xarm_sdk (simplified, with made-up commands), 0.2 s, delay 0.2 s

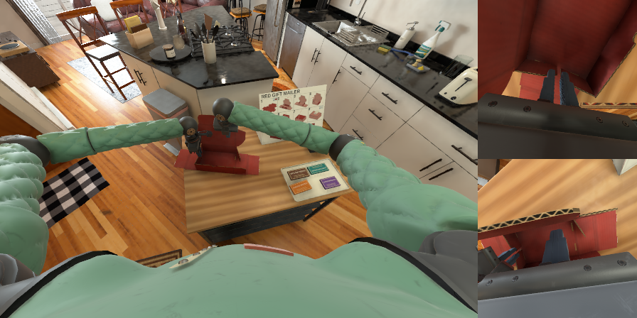R 714 27 174, 25 -4 -97, -15 -99 0, 0. L 686 194 63, 1 -5 -100, -100 2 -1, 11. Base. Head -3 54. Camera 133 -1 777, 58 -3 -82, -5 -100 0
right.set_servo_cartesian([714.3, 27.0, 173.6, 179.9, -14.9, -8.6])
right.set_gripper_position(0)
left.set_servo_cartesian([685.6, 193.7, 63.2, -179.2, -3.0, -91.5])
left.set_gripper_position(83)
base.move(0.0, 0.0, 0.0)
head.move(-2.6, 54.4)

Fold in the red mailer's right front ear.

right.set_servo_cartesian([658.0, -12.5, 153.0, 177.0, -9.4, 13.9])
right.set_gripper_position(170)
left.set_servo_cartesian([683.5, 195.1, 46.9, -180.0, -2.9, -91.4])
left.set_gripper_position(102)
base.move(0.1, 0.0, 0.0)
head.move(-2.5, 54.2)
